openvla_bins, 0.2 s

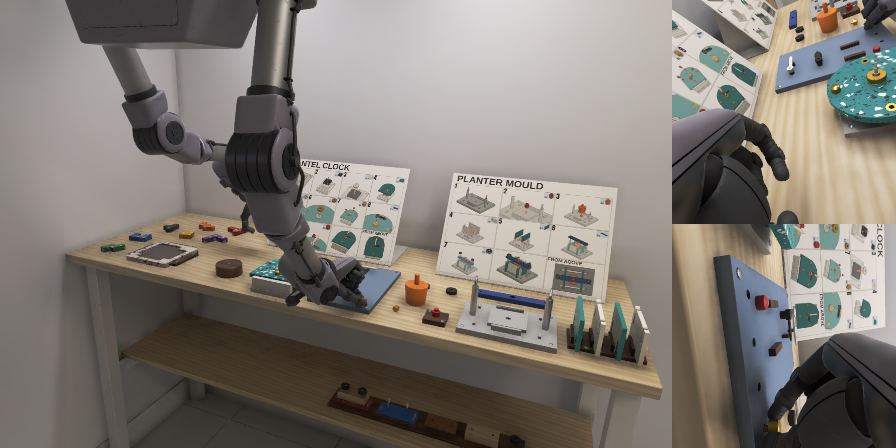R 61 173 1119, 72 63 30, 3 -46 89, 2, tips 15 33 124, 21 57 126, 5 44 67, -12 42 59, -27 39 54. L -227 31 1407, -7 99 10, -100 -7 1, 14, tips 15 -26 108, 23 -66 109, 5 -44 74, -11 -40 66, -27 -38 59. Base. Camera 511, 2 -96 -28

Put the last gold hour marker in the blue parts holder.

128 128 128 128 128 128 9 127 126 128 128 130 128 128 128 128 128 128 128 128 128 128 128 128 128 128 128 128 37 128 128 128 128 128 128 128 128 128 128 128 128 128 128 128 128 128 128
